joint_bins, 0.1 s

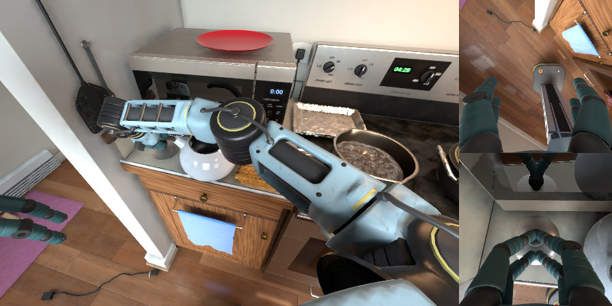R joints 94 -4 -108 42 -107 79 -1, 673 -75 49, 42 -34 -84, -63 -77 0, 0, tips 19 -5 131, 19 7 131, -19 7 131, -19 -7 131. L joints 120 57 -93 121 -64 101 -24, 367 191 198, 0 0 -100, 0 -100 0, 112, tips 19 66 131, 19 -66 131, -19 -66 131, -19 66 131. Torso joints 695. Camera 126 -40 479, 62 -36 -70, -50 -87 0

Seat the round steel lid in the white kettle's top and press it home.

127 128 128 128 128 128 128 0 128 128 128 128 128 128 128 128 128 128 128 128 128 128 128 128 128 128 128 255 128 128 128 128 128 128 128 128 128 128 128 128 128
